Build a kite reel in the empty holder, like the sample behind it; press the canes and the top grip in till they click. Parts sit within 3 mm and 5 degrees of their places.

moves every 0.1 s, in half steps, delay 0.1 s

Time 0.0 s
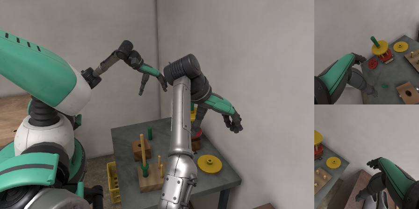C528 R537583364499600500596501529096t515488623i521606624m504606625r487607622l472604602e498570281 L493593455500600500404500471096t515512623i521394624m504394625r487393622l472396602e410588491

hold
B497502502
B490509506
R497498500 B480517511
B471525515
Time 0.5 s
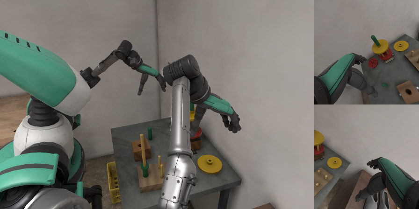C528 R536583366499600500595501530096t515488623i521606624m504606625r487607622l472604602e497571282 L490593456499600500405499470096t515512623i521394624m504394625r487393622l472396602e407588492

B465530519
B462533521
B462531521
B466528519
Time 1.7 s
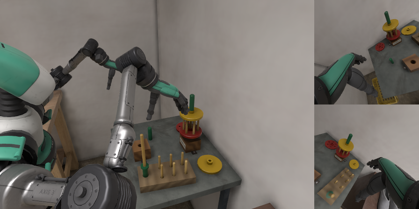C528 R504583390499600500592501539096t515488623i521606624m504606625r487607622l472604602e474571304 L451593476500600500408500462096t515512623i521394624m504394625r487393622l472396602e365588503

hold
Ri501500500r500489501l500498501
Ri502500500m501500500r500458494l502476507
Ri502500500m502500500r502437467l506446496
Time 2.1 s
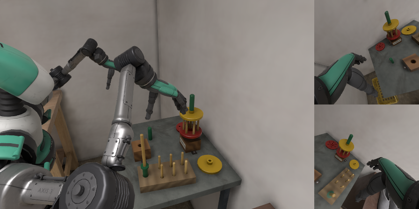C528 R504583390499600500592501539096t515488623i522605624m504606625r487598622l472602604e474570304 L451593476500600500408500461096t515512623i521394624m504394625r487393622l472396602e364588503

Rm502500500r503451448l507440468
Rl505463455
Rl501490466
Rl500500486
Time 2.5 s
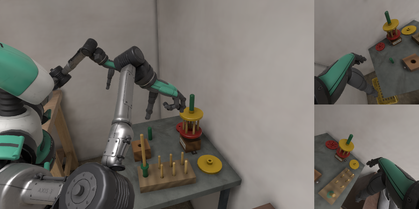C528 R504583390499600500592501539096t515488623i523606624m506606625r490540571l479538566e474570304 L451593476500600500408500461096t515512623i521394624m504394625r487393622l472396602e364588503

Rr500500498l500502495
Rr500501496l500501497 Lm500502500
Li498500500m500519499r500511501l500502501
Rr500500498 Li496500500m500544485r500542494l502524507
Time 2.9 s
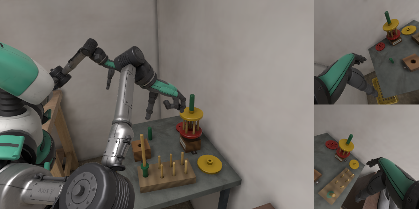C528 R504583390499600500592501539096t515488623i523606624m506606625r490540567l478539560e474570304 L451593476500600500408500461096t515512623i521394624m504400625r488396622l472396603e364588503

Rr500500499 Li495500500m501554462r502563467l506554496
Lm502539457r503549448l507560468
Li498500500m502516470l505537455
Lm501504488l501510466
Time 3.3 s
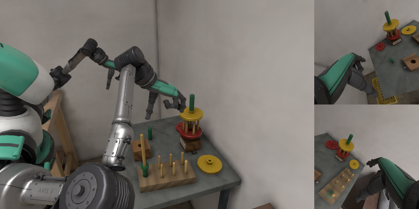C528 R504583390499600500592501539096t515488623i523606624m506606625r490540566l478539560e474570304 L451593476500600500408500461072t515512623i516396624m506456581r490460574l479462576e364588503

Lm500501494l500500486
Ri500498501 Li500501500m500500496r500500495l500499494
R497502500500496500500t500506501i500491501m500494500 L504504501t500494502i500506502m500500497
R492506501500492500500t500511501i500486501m500488500 L511508502498496499500t500489501i500511501
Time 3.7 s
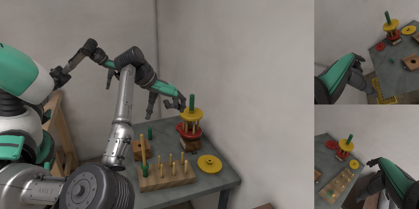C528 R504583390499600500592501540096t515489623i523602625m506605625r490540566l478539560e474571304 L451593476500600500408500461070t515511623i515397624m506456575r490460567l479461560e364588503

R483512501500484500500t500512501i501488500m500488500 L521516503494494498500t500489501i500515501
R477516502500476500500t500513500i501490500m500488500 L531524504493490496500t500489500i500511500
R476518503500474500500t500512500i500489500m500488500 L549536505491488495500t500489500i500510500
R476518503500476500500t500513500i500489500m500488500 L567548508490484494500t500489500i500511500
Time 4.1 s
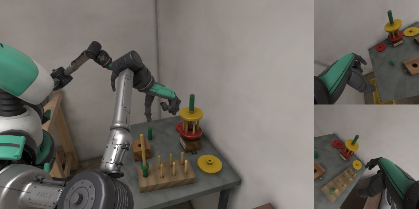C528 R500586391499600499585501552066t515506624i524585626m506588625r490540566l478539560e473573301 L458598477502600495410500456046t515496625i515413626m506456575r490460566l479461560e367590503

R473520503500476500500t500512500i500489500m500488500 L583558511487484494500t500489500i500511500
R470522503500474500500t500511500i500488500m500488500 L590562512488484492500t500490500i500504500
R465524504500470500500t500510500i500488500m500488500 L590564512491486492500t500501500i500501500
R459528504500468500500t500509500i500494500m500489500 L590564512491486492500t500489499i501514498m500500498r500499499l500500499
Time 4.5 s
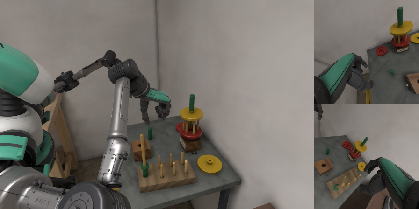C528 R495590391500600499576501565040t515519624i524572626m506574625r490540566l478539560e473575298 L473608478506599488415499447031t515485625i515422626m506456575r490460566l479461560e375595502

R458530506500466500500t500508500i500496500m500495500 L591564511491486492500t500499500i500503500m500500499r500499500l501500500
R464526505500468500500t500503500m500497500 L591566511491486492500i500501500e554524481
R469522505502472501500t500500499i500498500 L591566511494488492500t500501500i499495500m500500501
R475518502502476501500t500506499i499496499m500495499r500500499l501500499 L592564514494488492500
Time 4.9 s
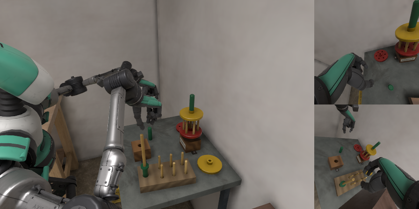C528 R487595393500600499559500580025t515526624i524566626m506567625r490540566l478539560e472579295 L491622480512598482420499440027t515483625i516427625m506456573r490459566l479461560e386601499

R476520503500476500500t500502500i500499500m500499500r499500500 L590566512492486491500
R476520503500474500500i500501500m500501500r499500500 L590566512492486491500
R476520503500476500500r500500501 L590566512492486491500
R483514501500482500500i500501500 L591566511492484491500
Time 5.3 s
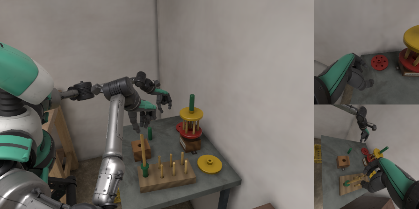C528 R482600393500600500543500590022t515528624i524566625m506566625r490540566l479539559e471582292 L512637483519596478426499433026t515482624i515425625m506456574r490459566l479461560e401607490

R490508502500490500500 L589564511492484488500
L584562510492482488500
Rr500500499 L569554509492484488500e549506453
L550540507494486489500
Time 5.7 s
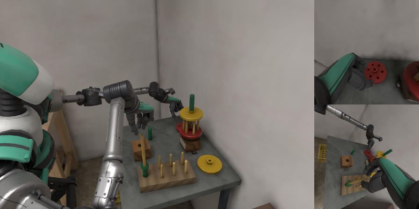C528 R480601394501600500539500592023t515528624i524566626m506566625r490540567l479539559e471583292 L528648484527593475433499426026t515482624i515425625m506456574r490459566l479461560e411610482

L534524506497488492500
L523518504497490495500
L514510502
L504504501500498497500
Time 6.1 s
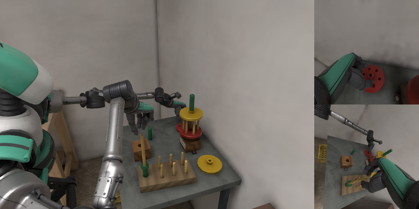C528 R480601394500600500539500592023t515528624i524566626m506566625r490540566l479539559e471583292 L535654485533591474439499421026t515482624i515425625m506456574r490459566l479461560e418610475

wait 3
L500500500
hold
R500500497
hold
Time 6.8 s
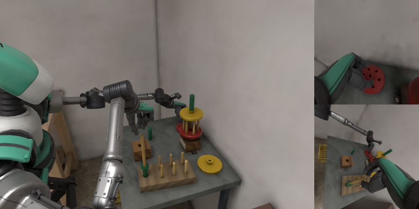C528 R481601394500600500539500592023t515528624i524566626m506566625r490540566l479539559e471583292 L535654485534591474439500421026t515482624i515425625m506456574r490459566l479461560e417611475

hold
R500500500
R504510501
R508524499502500501500
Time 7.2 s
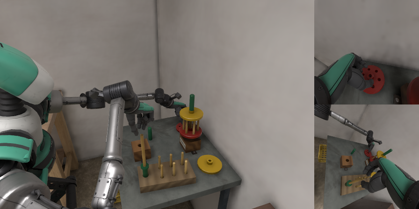C528 R481601393501600500539500592023t515528624i524566625m506566625r490540566l479539559e470583292 L535654485534591474439500421026t515482624i515425625m506456574r490459566l479461560e417611475

R508538499
R504544498
R501546498
R500546500t500502500i500497500m500497500
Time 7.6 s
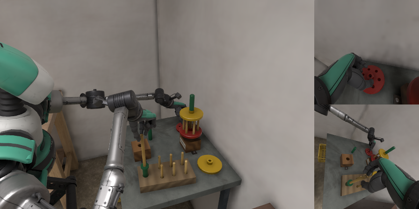C528 R482610393500600500539500592023t515528624i524566626m506566625r490540566l479539559e469587290 L535654485534591474439500421026t515482624i515425625m506456574r490459566l479461560e417611475

R500540500t500505500i500495500m500495500
R500532500i500495500m500495500
R500518500t500504500i500494500m500495500
Rt500504500i500494500m500495500
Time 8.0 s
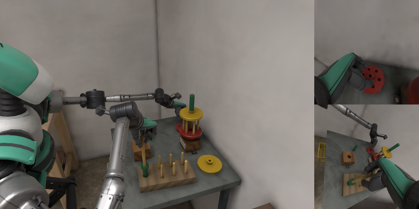C528 R482617393500600500539500592012t515533624i524560626m506560625r490540566l479539559e469589288 L535654485534591474439500421026t515482624i515425625m506456574r490459566l479461560e417611475

Rt500504500i500494500m500495500
Rt500504500i500494500m500495500
Rt500499500i500494500m500495500
Rt500504499i499498499m500498499
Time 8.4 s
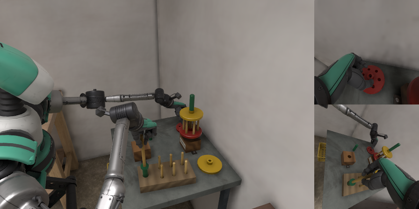C528 R482617393500600500539500592005t515535625i524554627m506555626r490540566l479539559e469589288 L535654485534591474439500421026t515482624i515425625m506456574r490459566l479461560e417611475

Rt501509497i499498498m500498498r500500497l500500498
hold
Rr500500497l501500497
R497490500t501506498i499497498r500500497
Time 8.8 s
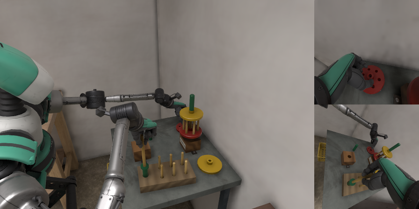C528 R482617393500600500539500592003t515537624i524554626m506556625r490540563l479539557e469589288 L535654485534591474439500421026t515482624i515425625m506456574r490459566l479461560e417611475

R498474499r500500497l501501498e502484504
R500458500r500500497l500500498
R499448502
R498452509500502500500t500506498m500497498r500501498l500501498
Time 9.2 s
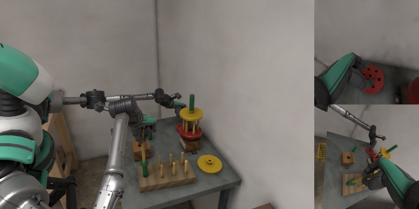C528 R482611393500600500539500592003t516537624i524554625m506556625r490540560l479539554e469587289 L535654485534591474439500421026t515482624i515425625m506456574r490459566l479461560e417611475

R497462519500508500500
R494474532500514500500
R490480542500516500500r499501499l500501499
R486482559500518500500
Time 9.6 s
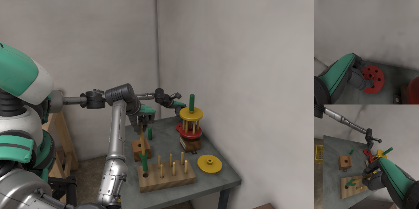C528 R481604398500600500545500590003t515537624i524554625m506556625r490541558l479541553e472584294 L535654485534591474439500421026t515482624i515425625m506456574r490459566l479461560e417611475

R484480579500520500500
R481480598500524500500
R478480608500526500500e521460616
R479484601501524498500
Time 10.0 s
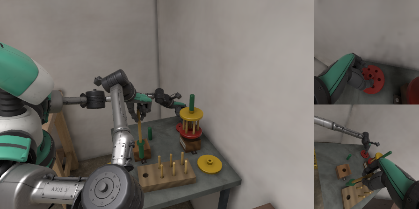C528 R478601414499600500557500582003t515537624i524554625m506556625r490541558l478541552e478579311 L535654485534591474439500421026t515482624i515425625m506456574r490459566l479461560e417611475

R482488585501522498500
R486494562501518498500
R490496542500516500500
R495498527501514498500
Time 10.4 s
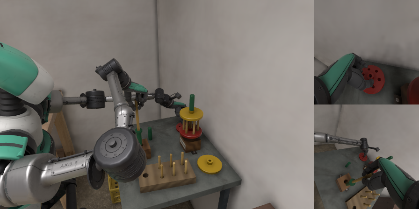C528 R475599430500600500569500573003t515537624i524554625m506556625r490541558l478541552e479573331 L535654485534591474439500421026t515482624i515425625m506456574r490459566l479461560e417611475

R497500519501512498500
R496500510
R499500504502504501500
hold
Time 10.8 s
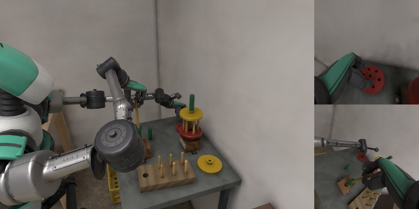C528 R474599434500600500573500568003t515537624i524554625m506556625r490541558l478541552e478571336 L535654485534591474439500421026t515482624i515425625m506456574r490459566l479461560e417611475

R498500499500500500500
R498498499
hold
R501502498
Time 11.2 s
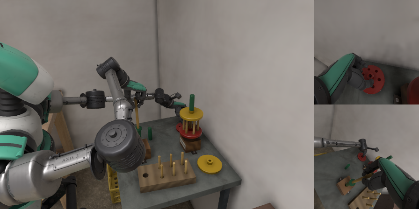C528 R474599434500600500574500568003t515537624i524554625m506556625r490541558l478541552e478571336 L535654485534591474439500421026t515482624i515425625m506456574r490459566l479461560e417611475

R501506498
R501508498
R500508500
R500514500
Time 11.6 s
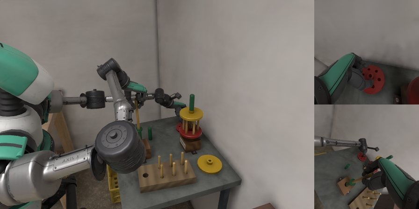C528 R475600434500600500574500568003t515537624i524554625m506556625r490541558l478541552e478572336 L535654485534591474439500421026t515482624i515425625m506456574r490459566l479461560e417611475

R498522499
R498530499
R498538499
R497548500
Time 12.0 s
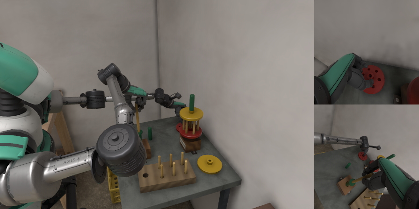C528 R474605434500600500574500568003t515537624i524554625m506556625r490541558l478541552e478573336 L535654485534591474439500421026t515482624i515425625m506456574r490459566l479461560e417611475

R496552499
R496546499
R497534497
R497518500
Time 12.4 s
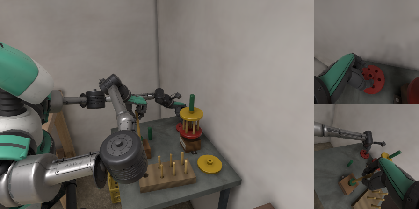C528 R474615433500600500574500568003t515537624i524554625m506556625r490541558l478541552e479578335 L535654485534591474439500421026t515482624i515425625m506456574r490459566l479461560e417611475

hold
hold
hold
R500498500t500503500i500499500m500498500 L501508498
R502498501t499500500i500499500m500499500 L504518498
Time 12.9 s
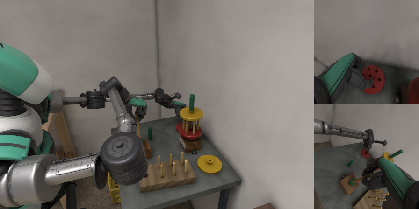C528 R474616434500600500574500568003t515537624i524554625m506556625r490541558l478541552e479579335 L535654485534591474439500421026t515482624i515425625m506456574r490459566l479461560e417611475

Rt500499500i500501500m500501500 L504530498
Rt500498499i500502499m500502499 L503534497
Rt500498500i500503500m500503500 L501532498
R498496499t500497500i500503500m500503500 L500524500t500496500i500501500
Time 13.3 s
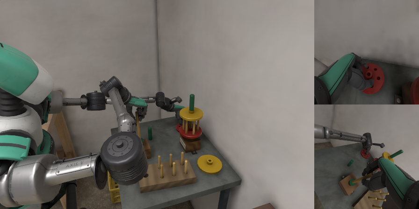C528 R474616434500600500574500568008t515534624i524557625m506559625r490541558l478541552e479579335 L536661484533591474439500421026t515482624i515425625m506456574r490459566l479461560e419613472

R498482499t500494500i500509500m500507500r500500502l500499502 Lt500494500i500504500
R500466500t500495500m500506500 L498504499
R500444500r500499506l501498503 Lt500497499i500501500
R500436500l501498503 Lt500494499i500504500m500500498r500500498l500500498
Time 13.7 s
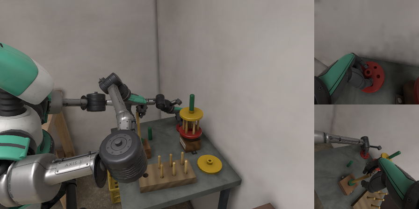C528 R474612434500600500574500568020t515529624i524565625m506565625r490541560l478540554e479577335 L536662485534591474439500421020t515477624i515428625m506456574r490459566l479461560e419613472

R501442498500502500500r500499505l500500502 Lm500500497r500500497
R505462497500504500500r500500502l500500502 Lm500500497l500500497
R511480494500508500500t500499500r500500502 Lm500500497r500500497
R514492491500512500500l500500502 Lm500500497r500500497l500500497
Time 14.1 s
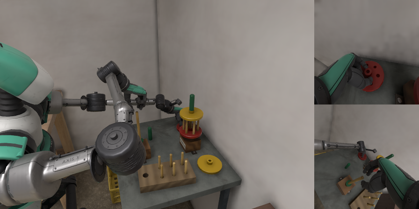C528 R475602433500600500575500566022t515528624i524566625m506565625r490540565l478539557e478572336 L536662485534591474439500421016t516474624i515430625m506456571r490459563l479461557e419613472

R517500486500514500500 Lm500500497
R522504484500516500500l501500502 Lm500500497r499499498l500499498
R528508480500516500500
R534514476500516500500 Lm500499500
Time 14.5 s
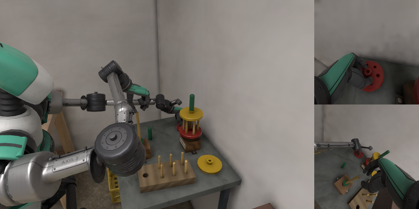C528 R479602430500600501582500557023t515528624i524566625m506565625r490540566l479539560e478572334 L536662485534591474439500421016t516474624i515430625m506456567r490459560l479460554e419613472

R547520467500518500500 Lm500500501
R560526459500522500500 Lr500500501l500500501
R573536450500526500500 Lm500500501
R582544442500526500500
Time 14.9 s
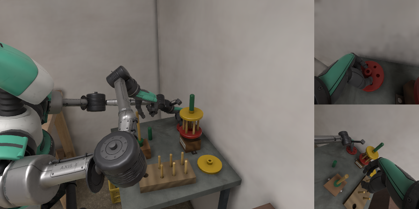C528 R489606423500600501589500547023t515528624i524566625m506565625r490540566l479539560e479574329 L536662485534591474439500421016t516474624i515430625m506456568r490459560l478460555e419613472

R586546437498526499500 Lm500500501
R586546437498528499500
R585548439500528500500
R584550440500528500500
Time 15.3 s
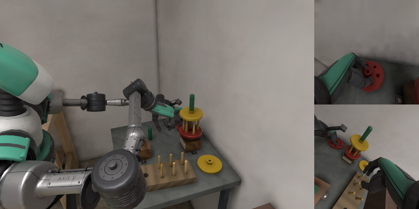C528 R508617409500600500596500527023t515528624i524566625m506565625r490540566l479539560e479580318 L536662485534591474439500421016t516474624i515430625m506456568r490459561l478460555e419613472

R578546444500528500500
R568540453500526500500
R551530465498522499500
R535520475498518499500 L500500500
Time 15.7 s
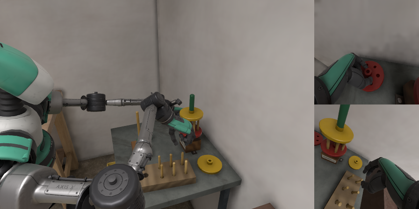C528 R521625400500600500599500511023t515528624i524566625m506565625r490540566l479539560e479583314 L536662485534591474439500421016t516474624i515430625m506456568r490459561l478460555e419613472

R523514483500514500500
R519512487500514500500
R518510489500514500500 Lt500493499i501507499
R514506491498512499500 Lt500494499m500500498r500499498l501499498
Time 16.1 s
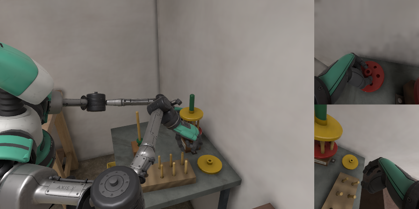C528 R526628396500600500600500499023t515528624i524566625m506565625r490540566l479539560e479585314 L536662485534591474439500421012t516471623i515432625m506456568r490459561l478460555e419613472

R508502494 Lm500500497r500499497
Lt500495499i500506499m500500497
Lm500499498r500499498l500499498
Lm500499498
Lt500494499i501507499
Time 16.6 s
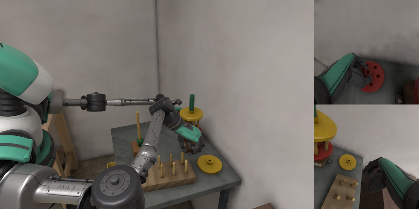C528 R527629396500600499600500496023t515528624i524566625m506565625r490540566l479539560e479585314 L536662485534591474439500421011t516470624i515433625m506456565r490457558l478459552e419613472

hold
Lt500493498i501508498m500500499r500500499
Lt500492498i501509498
hold
Lt501491498l500500499
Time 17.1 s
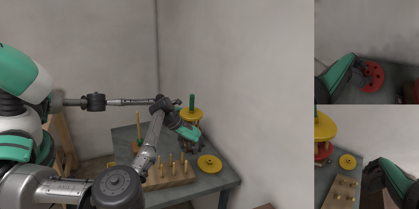C528 R527629396500600499600500496023t515528624i524566625m506565625r490540566l479539560e479585314 L536662485534591474439500421011t515470624i515434625m506455563r490457557l478458551e419613472

Li501509498
Lr500499499
Lt501490498i501510498
Rt500496501i499506502m500497498 Li501510497
Rt500484503i498519503m499485486
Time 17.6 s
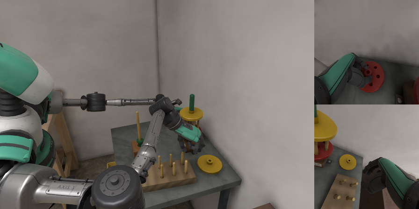C528 R527629396500600499600500496023t515528624i524566625m506565625r490540566l479539560e479585314 L536662484534591474439500421010t515470624i515434625m506455563r490457556l478458551e419613472

Rt500471502i495531501m499477467
Rt500467498i492531497m500483457
Rt501476496i494520496m501494470
Rt500488497i496508497m501500487
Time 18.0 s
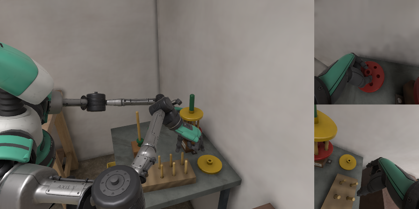C528 R527629396500600499600500496061t515495625i517601626m505542584r490540566l479539560e479585314 L536662485534591474439500421010t516469624i515434625m506455563r490457556l478458551e419613472

Ri499503499m500500495
Rm500501496
hold
Rt500502501i500497501 L500498500
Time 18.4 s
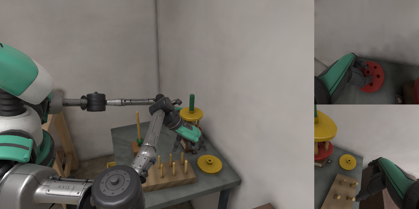C528 R527629396500600499600500496071t515488623i515606624m506543575r490540566l479539560e479585314 L536662485534591474439500421010t516469624i515434625m506455563r490457556l478458551e419613472

Rt500508502i500492502 L498488499t500489497i502511498
Rt500512501i500489501 L495476496500502500500
Rt500513501i500488501 L491470495500506500500i502512497
Rt500509500i499489500 L488474495500510500500
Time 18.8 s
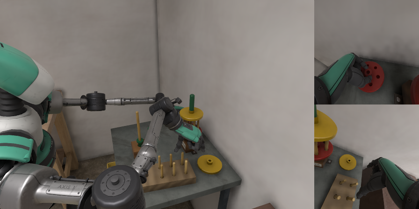C528 R528629396500600499600500496058t515497625i515595626m506544574r490540566l479539560e479585314 L535659484533591474438500421010t515469624i515434626m506455563r490457556l478458551e418613473

Ri499488500 L487478494500514500500t502487496i502513496
Rt500503498i500489500 L485478492500514500500t502486496i502514496
Rt500508500i500489500 L485476490500514500500t502484495i502516495
Rt500511500i500488500 L482476490500514500500
